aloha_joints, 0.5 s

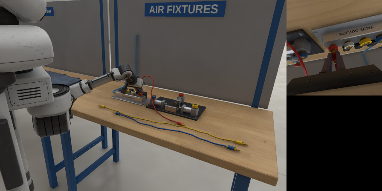R joints -80 79 72 104 -50 -78 -46, 809 321 88, 65 32 -69, -45 90 0, 14. Torso joints 557. Camera 157 -655 490, 54 77 -35, 83 -56 2
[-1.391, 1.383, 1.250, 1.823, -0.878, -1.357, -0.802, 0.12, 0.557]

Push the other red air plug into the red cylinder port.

[-1.393, 1.382, 1.246, 1.827, -0.872, -1.353, -0.804, 0.36, 0.558]
